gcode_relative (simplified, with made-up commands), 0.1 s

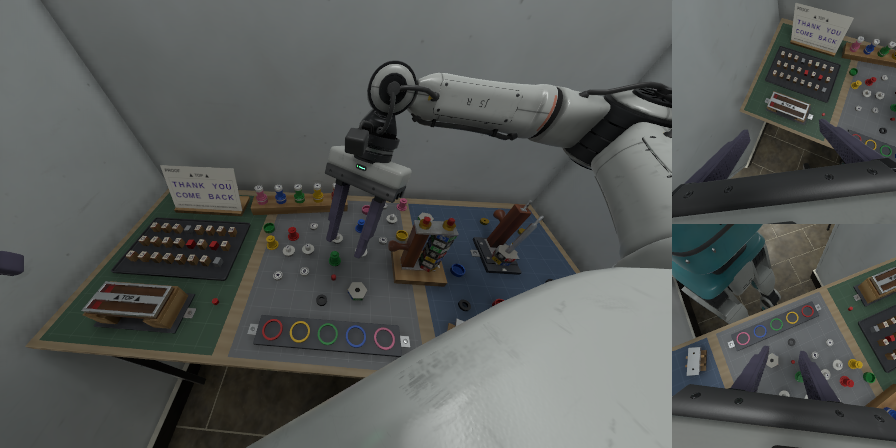R 373 -163 1014, -19 32 -93, 88 48 -1, 55. L 428 320 1138, 37 0 -93, 0 -100 0, 128. Base. Head -25 48. Camera 141 -33 1360, 61 -28 -74, -42 -91 0

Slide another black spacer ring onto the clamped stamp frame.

T1 G91 G1 X0.3 Y13.6 Z-25.0 A-0.1 B-0.4 C7.3 S55.0
